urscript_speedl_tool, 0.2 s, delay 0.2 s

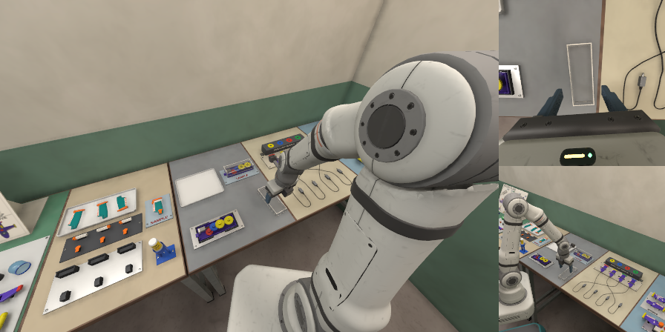R 111 569 400, -9 98 15, 86 0 51, 74. Base. Camera 1442, 0 70 71, 100 0 0

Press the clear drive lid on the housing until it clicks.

speedl(in_tool([0.017, -0.001, 0.101, 0.00, 0.00, 0.00]), a=5)
rq_move(99)
set_base([0.000, 0.000, 0.00])
